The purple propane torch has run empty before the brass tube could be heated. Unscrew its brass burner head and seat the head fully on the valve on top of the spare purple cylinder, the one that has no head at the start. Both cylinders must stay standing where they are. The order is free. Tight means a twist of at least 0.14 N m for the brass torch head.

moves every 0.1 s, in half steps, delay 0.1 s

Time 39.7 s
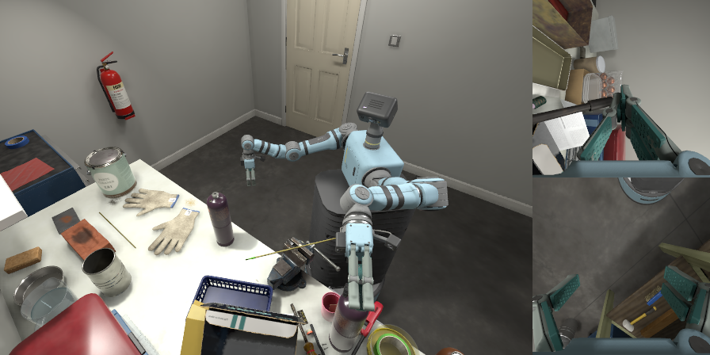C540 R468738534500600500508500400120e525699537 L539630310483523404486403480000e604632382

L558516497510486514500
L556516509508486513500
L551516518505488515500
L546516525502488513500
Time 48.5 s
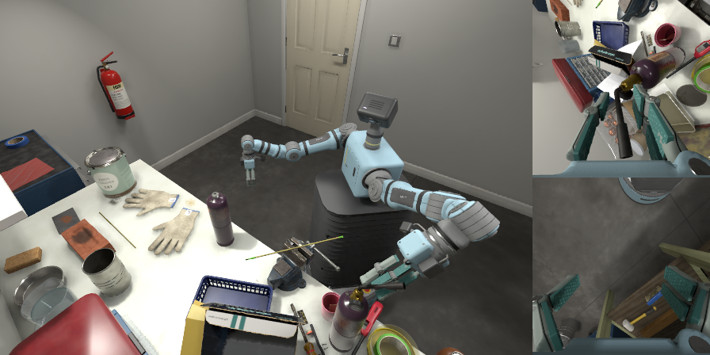C540 R468738533500600500508500400120e525700537 L551644326428569487570571493038e615640377

L488506492517494512500
hold
hold
hold
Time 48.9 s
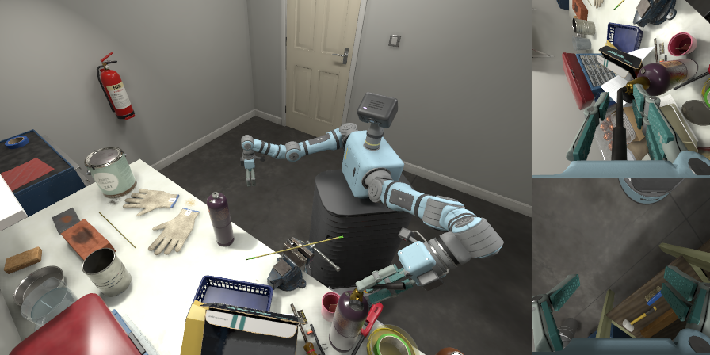C540 R468738533500600500508500400120e525700537 L549645324424564492564577504038e613642374

hold
L502500501500494500500
L502498501500490500462
L501496503500492500500
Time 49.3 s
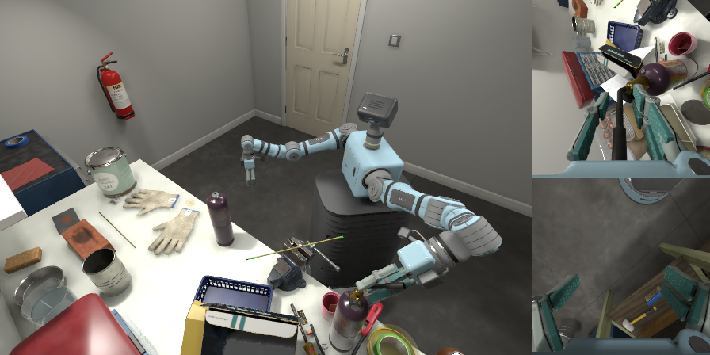C540 R468738533500600500508500400120e525699537 L549645325424564490564577505038e614643374

hold
hold
hold
hold
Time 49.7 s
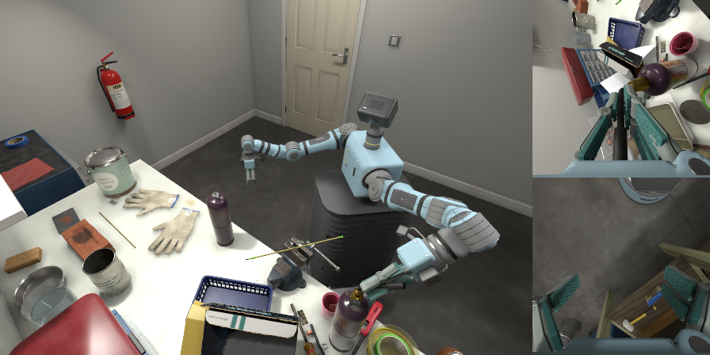C540 R468738533500600500508500400120e525699537 L549645325424564488564577507008e616643374

hold
L502502501500492500500
L501504503500484500500
L503504503500474500500
L503504503501466498500
